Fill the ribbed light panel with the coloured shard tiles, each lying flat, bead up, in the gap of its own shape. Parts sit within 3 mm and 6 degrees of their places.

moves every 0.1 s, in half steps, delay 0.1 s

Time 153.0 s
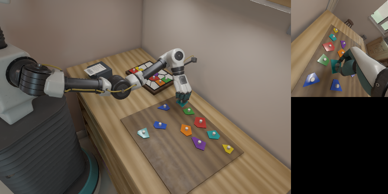C543 R547672433499600500545500410001t515536625i515560626m507543569r490542561l479540555e466649423

R466496554502452499500
R461496564500440500500
R460496572500434500500
R457496575500432500500
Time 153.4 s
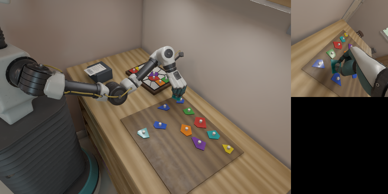C543 R540671445500600500574500433001t515536625i515560626m507543569r490542561l479540555e461659422

R457496575500432500500
R455496576500432500500
R455496576502430499500
R457496575502432499500
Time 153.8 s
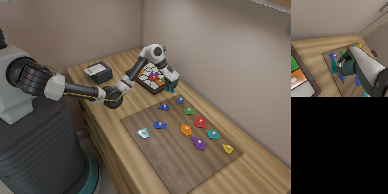C543 R533671458500600500594500467001t515536625i515560626m507543569r490542561l479540555e457664423

R458496573500432500500
R458496576500432500500
R457498575501430502500
R457496575501432502500
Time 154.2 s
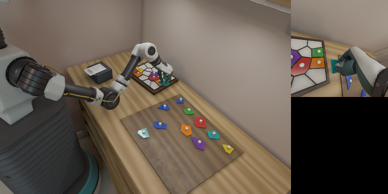C543 R524672475500600499598500519001t515536625i515560626m507543569r490542561l479540555e451668426

R457496575502432499500
R457496575502432499500
R457496575500432500500
R458494573501432502500
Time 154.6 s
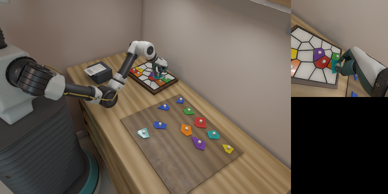C543 R518672487500600500583500556001t515536625i515560626m507543569r490542561l479540555e449668428

R458494573501432502500
R457496575503432500500
R457496575502432499500
R457496575502432499500
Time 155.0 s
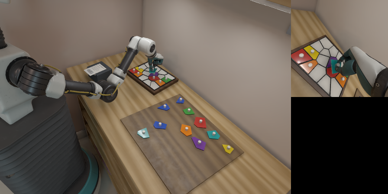C543 R509672504500600500545500589001t515536625i515560626m507543569r490542561l479540555e449663436

R457496575500432500500
R458496573500432500500
R456500573501432502500
R461508564503440500500
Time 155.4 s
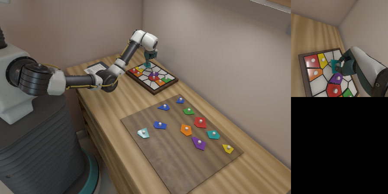C543 R502672517500600499506501600001t515536625i515560626m507543569r490542561l479540555e448655443

R466516554502450499500
R477522536502464499500
R483522524502478499500
R492518509500490500500
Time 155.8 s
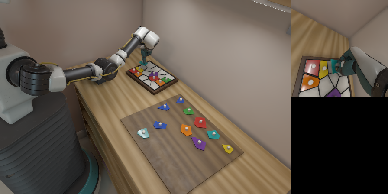C543 R497676527500600500475500597001t515536625i515560626m507543569r490542561l479540555e448642451

R494508502
hold
R498498497
hold
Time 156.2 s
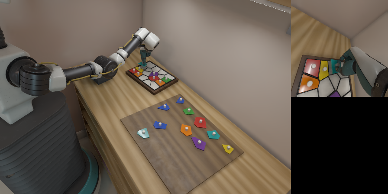C543 R496678528500600500472500596001t515536625i515560626m507543569r490542561l479540555e448640452

hold
R496496498
R496502498
R496516498
R496522498
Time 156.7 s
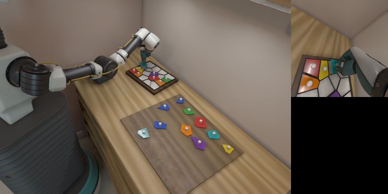C543 R497679528500600500473500596001t515536625i515560626m507543569r490542561l479540555e448640452

R496520498
R496512498502500499500
R496508498
R496504498t500502499i500497499
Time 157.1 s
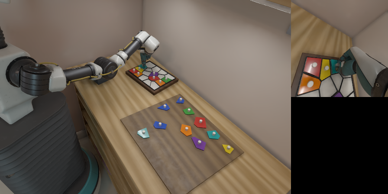C543 R496683528500600500473500596001t515536625i515560626m507543569r490542561l479540555e448642451

R498502497t499500500i500499500
Rt500498500i500502500
Rt500497500i499504500
Rt500497500
